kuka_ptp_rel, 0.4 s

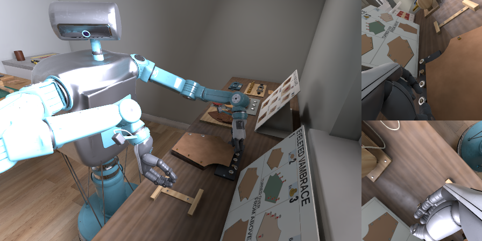R joints 114 52 -105 131 60 -76 -96, 528 -214 162, 94 0 -34, -34 0 -94, 12, tips 15 34 124, 21 60 125, 4 61 125. L joints 72 25 -46 58 78 -74 -48, 642 170 37, -1 0 -100, -40 92 0, 12, tips 18 -28 106, 18 -66 107, 7 -43 74. Torso joints 230. Base. Camera 717 -557 569, -37 79 -49, 90 43 1

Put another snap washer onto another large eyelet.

L: PTP_REL {A1 2.10, A2 -4.67, A3 0.14, A4 -10.79, A5 0.63, A6 1.10, A7 -7.69}
L: GRIP(11.9)
